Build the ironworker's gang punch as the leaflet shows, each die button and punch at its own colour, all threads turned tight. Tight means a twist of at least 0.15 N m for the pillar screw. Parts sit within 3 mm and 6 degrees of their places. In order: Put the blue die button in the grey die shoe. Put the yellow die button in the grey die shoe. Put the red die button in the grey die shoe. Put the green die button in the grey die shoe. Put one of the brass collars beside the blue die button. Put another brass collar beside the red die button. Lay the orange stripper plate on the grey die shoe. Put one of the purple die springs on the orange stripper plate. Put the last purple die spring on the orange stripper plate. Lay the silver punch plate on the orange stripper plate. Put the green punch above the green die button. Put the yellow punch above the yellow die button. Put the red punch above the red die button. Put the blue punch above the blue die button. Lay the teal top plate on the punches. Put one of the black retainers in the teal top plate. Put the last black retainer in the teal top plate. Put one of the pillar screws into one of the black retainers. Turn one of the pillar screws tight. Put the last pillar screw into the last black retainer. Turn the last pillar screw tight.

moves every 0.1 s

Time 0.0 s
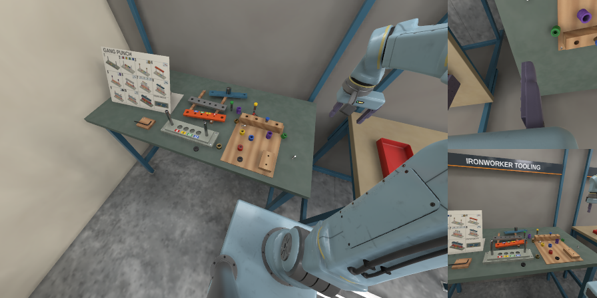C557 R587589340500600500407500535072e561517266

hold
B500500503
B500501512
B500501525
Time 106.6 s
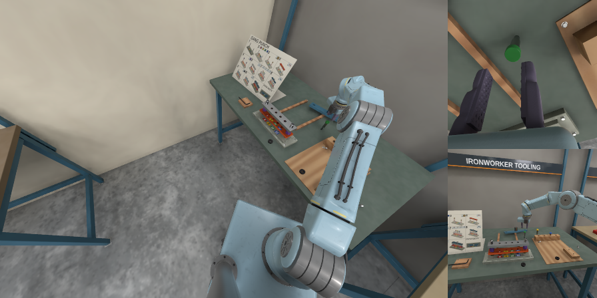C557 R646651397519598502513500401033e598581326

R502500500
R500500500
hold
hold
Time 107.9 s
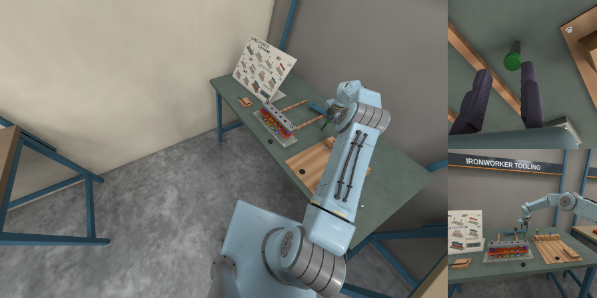C557 R647656397520598503514500401033e599583327

R499517501
R499512501
R500505501
hold
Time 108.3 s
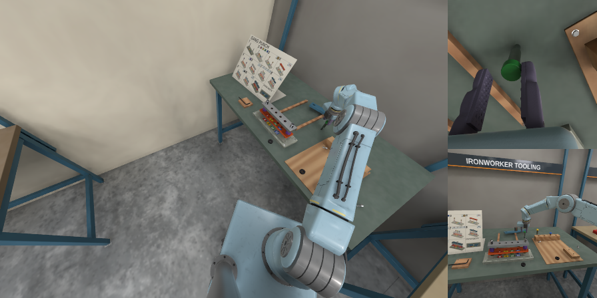C557 R647661398520598503515500401033e599586328

hold
R500500500500500500467
hold
R500500501
hold
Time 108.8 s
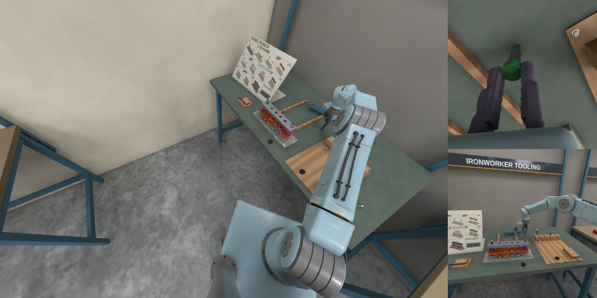C557 R647661398520598503515500401019e599586328

hold
hold
hold
hold
R500494500
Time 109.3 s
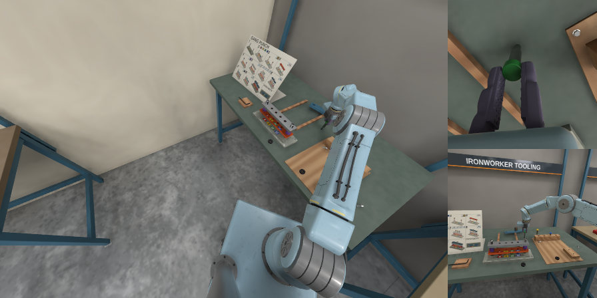C557 R647661398520598503515500401018e599586328

R498487500
R488480500
R475476500
R462475500
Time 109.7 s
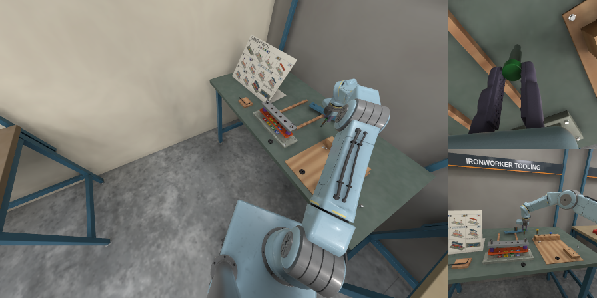C557 R643654398520598503514500401018e595578327

R454478500e469466498
R450479500
R449478500
R451479500
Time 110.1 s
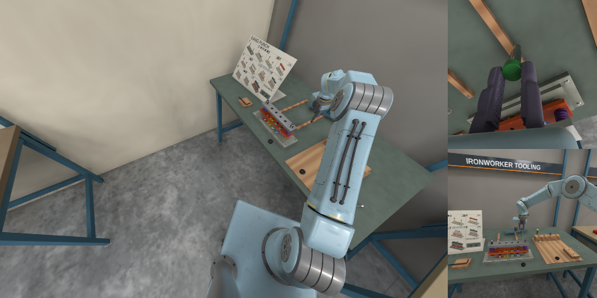C557 R623645398521598503515500401018e582564325

R451479501
R450479501
R451479500
R450479500499500501500
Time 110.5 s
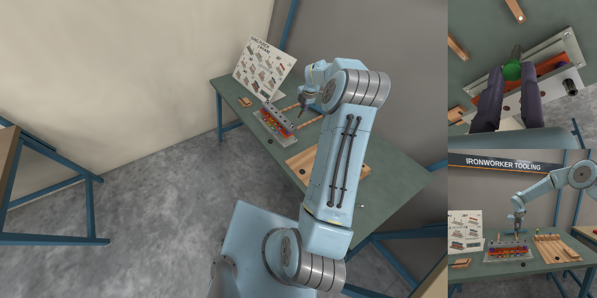C557 R598634398521598503515500401018e569554322

R452480500
R454483501
R459488500
R474499500
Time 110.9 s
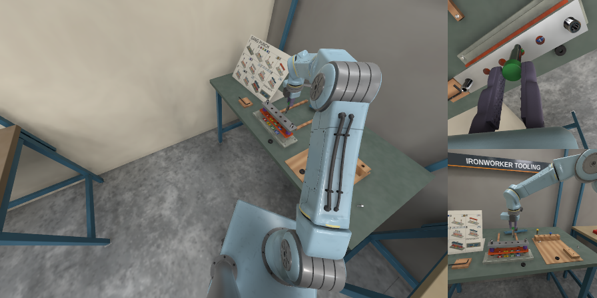C557 R580627398520598503515500401018e559549320

R489509500
R498509501
hold
hold
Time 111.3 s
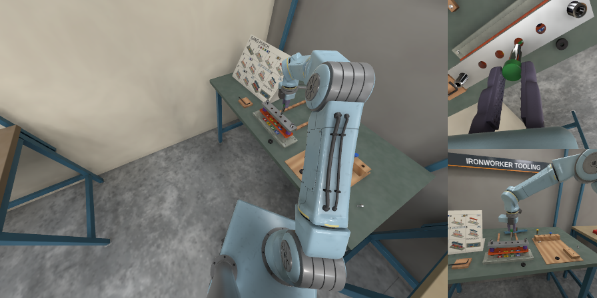C557 R575630398520598502515499401018e558550321

hold
hold
hold
R500506499
R500512499499500499500
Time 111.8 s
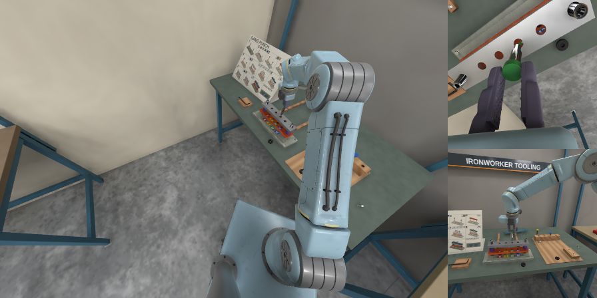C557 R575631398520598502515499401018e558550321

R500516499
R500518500
R500521500
R500523500
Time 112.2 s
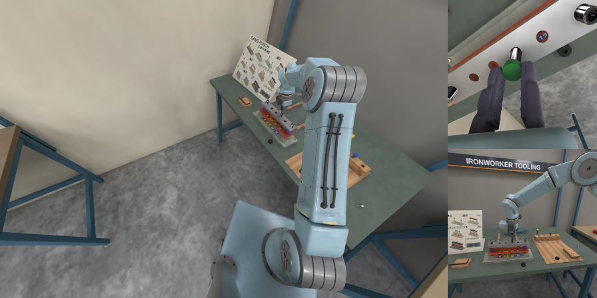C557 R575640398521598502515498401018e558554324

R499521500
R500519499
R500515499
R499511500
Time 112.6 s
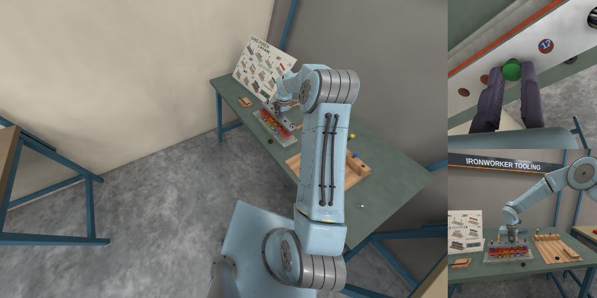C557 R575647398521598502515499401018e558557326

R499506500
hold
hold
R500500499500500500510
R500500499500500500509
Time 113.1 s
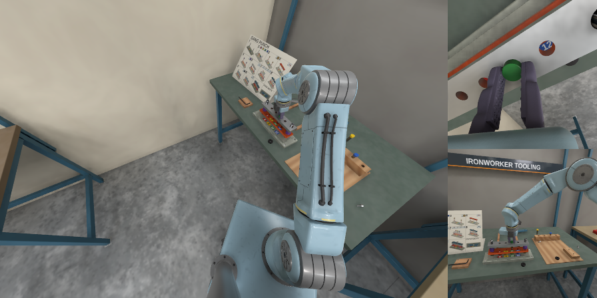C557 R575649398521598502515499401018e558558327

hold
hold
R500499500
R500494500
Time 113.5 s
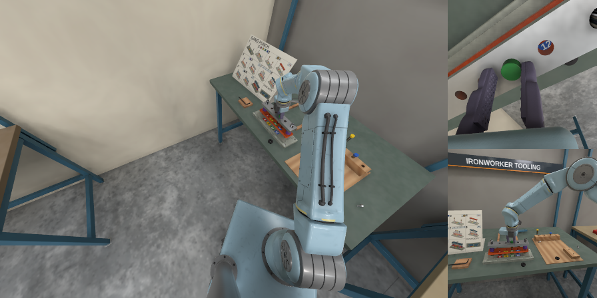C557 R575648397521598502515499401028e558557326

R502487498500500500505
R509481496500501500500
R519480494500502500500e505490492
R534489491500504500500
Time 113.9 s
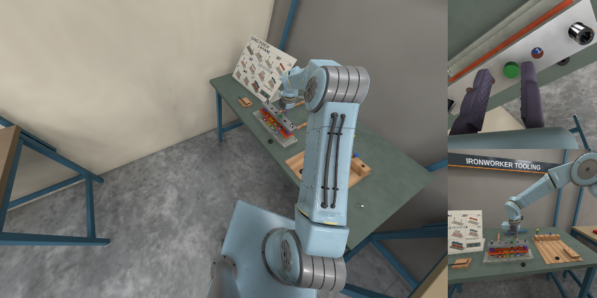C557 R579641396521598502513499401033e559554323

R545500488500505500500
R551505487500505500500
R551506486500505500500
R549506487500505500500
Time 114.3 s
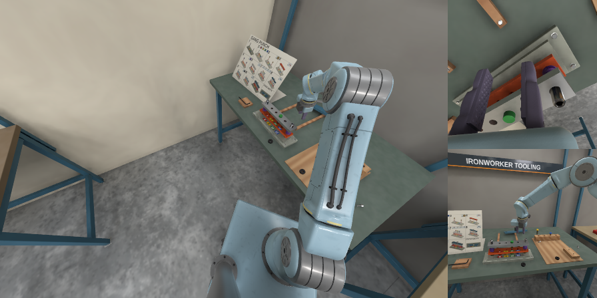C557 R600642390521598500506499400033e570553322

R551506486500506500500
R551506486501506500500
R549506487501505500500
R550506487500505500500
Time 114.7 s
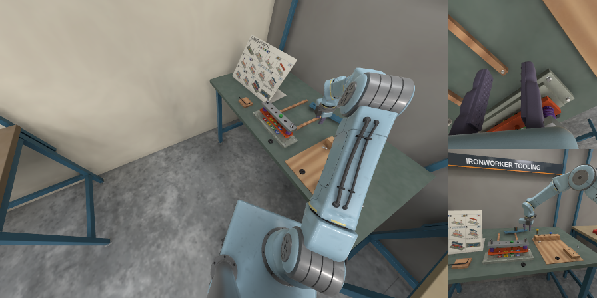C557 R625645384521598499496500400033e582556320

R551506487500505500500
R551506486500505500500
R549505486500505500500
R549506487500506499500
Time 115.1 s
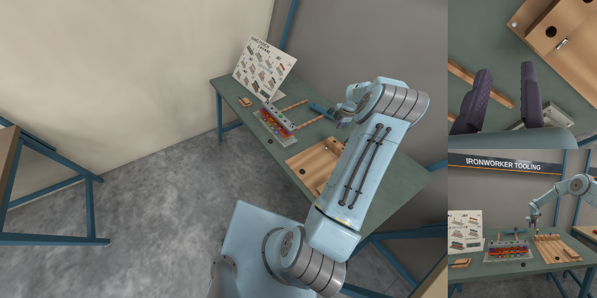C557 R644647379520598497489499401033e595562318

R550506487501506499500
R546506487501505500500
R541504488500504500500
R530503492500503500500
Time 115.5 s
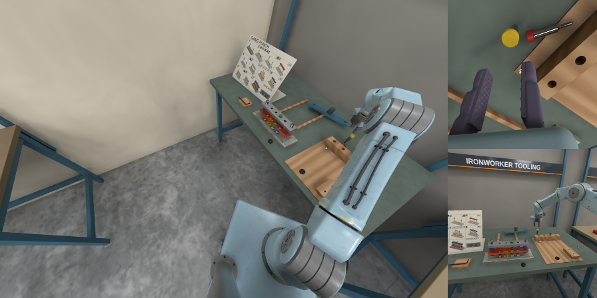C557 R665650373520598496481500402033e606571316

R519502496
R508501498
hold
hold
hold
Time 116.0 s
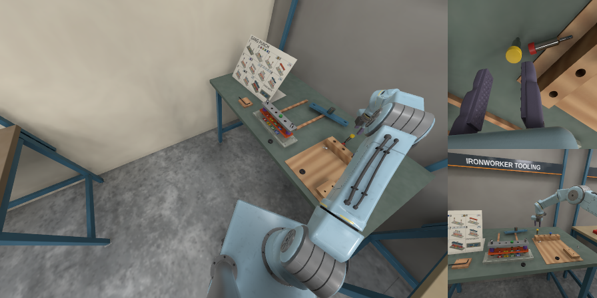C557 R670650372520598496480500402033e609574315

R500506500
R500512500
R500517500
R500519500
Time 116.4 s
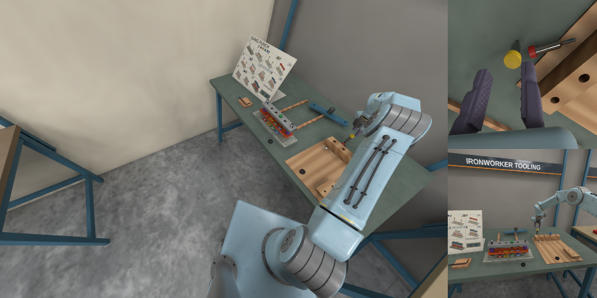C557 R670654372520598496480500402033e610576316

R501516501
R501511502e498508506
R500505502e497504505
R499502501e499501501
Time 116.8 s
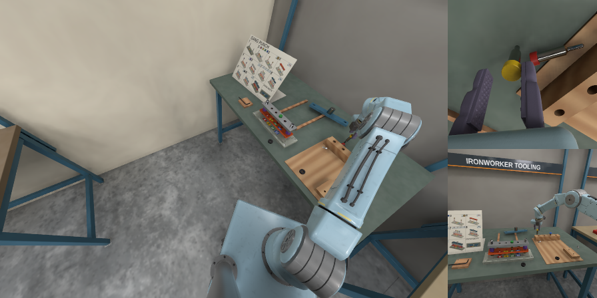C557 R670660373520598496480500402033e610580318

hold
R500500500500501500467
hold
hold
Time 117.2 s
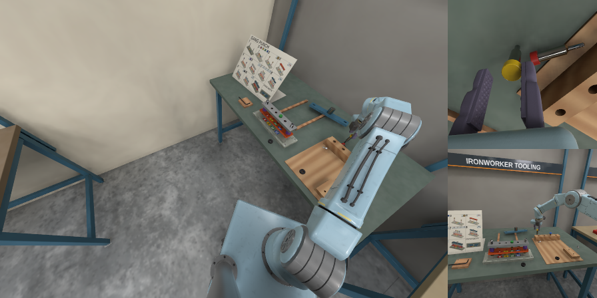C557 R670660373520598496479500402033e610580318

hold
hold
hold
hold
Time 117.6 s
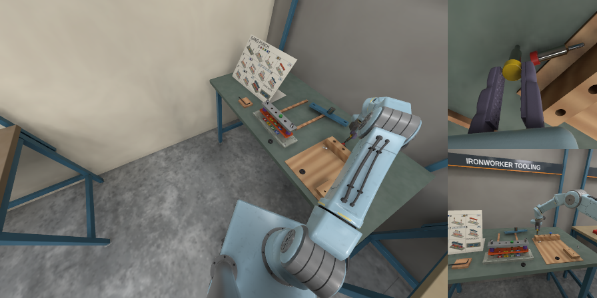C557 R670660373520598496479500402019e610580318

hold
hold
hold
R500494500
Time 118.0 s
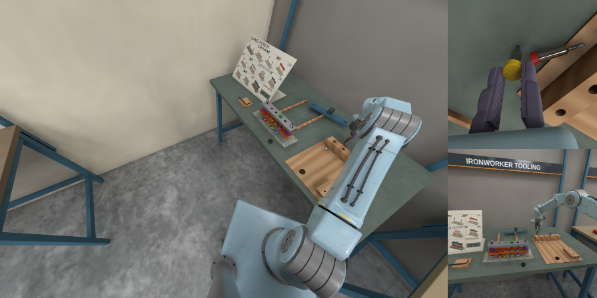C557 R670660373520598496479500402018e610580318

R500486500
R496474501
R489467504
R473473509
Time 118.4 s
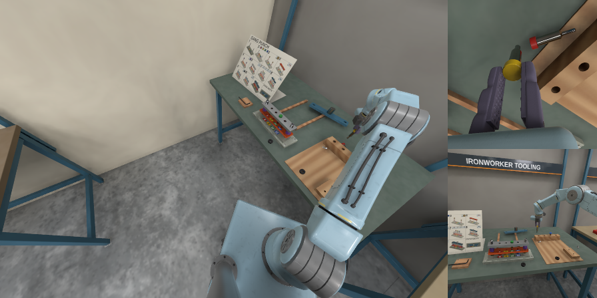C557 R666649374520598496479501402018e607574317

R458483514
R450487517
R451487517
R450487517
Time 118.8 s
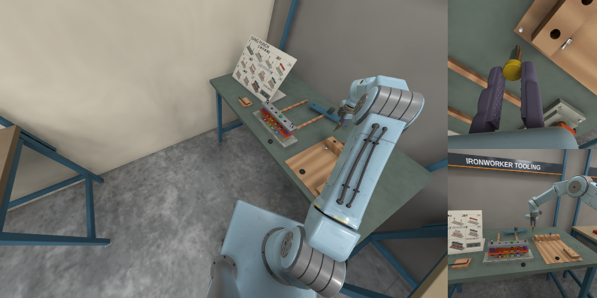C557 R645643381520598496479500402018e595564319

R450488517
R450488517
R450488517
R450487517499500501500
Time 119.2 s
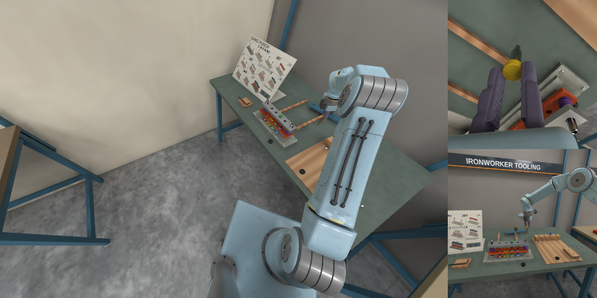C557 R623638388520598496479500402018e582558321

R451487516
R450488517
R451488517
R450488517
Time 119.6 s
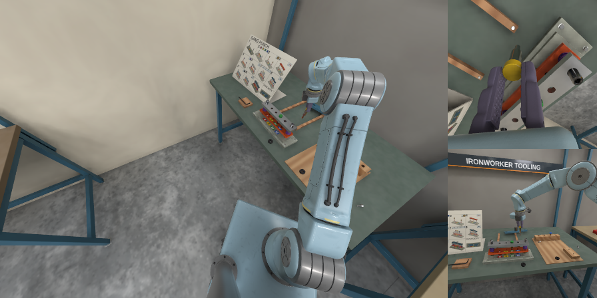C557 R601632396520598495479499402018e570556324

R451488517
R451488517
R451489517
R453491515500500501500
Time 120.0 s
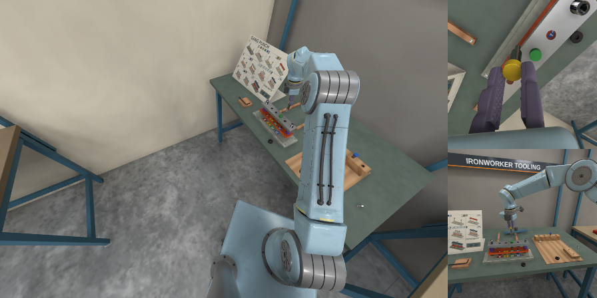C557 R579627403519598495479499402018e559558326

R459496514e477509508
R476504509e484509507
R489511504
R499509500
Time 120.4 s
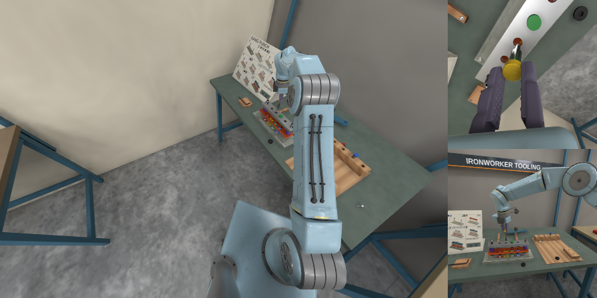C557 R570630406519598495479499402018e552561329

hold
hold
hold
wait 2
R500505501499500499500
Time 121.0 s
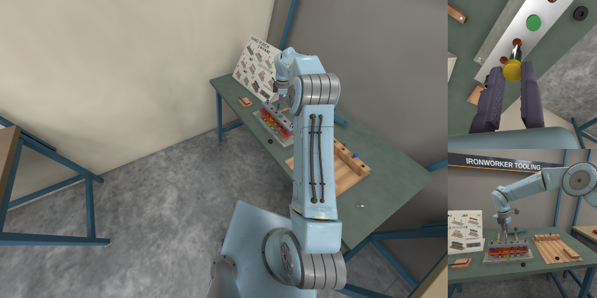C557 R570630406519598495479499402018e552561329

R500511501499500498500
R500516501
R500518500
R500521500
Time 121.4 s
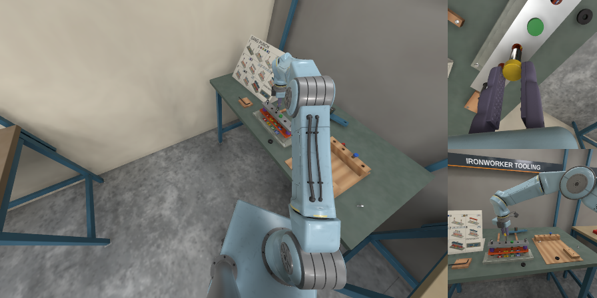C557 R570635406520598494479499402018e552564331

R500523500
R500521500
R500519500
R500514500500500500500
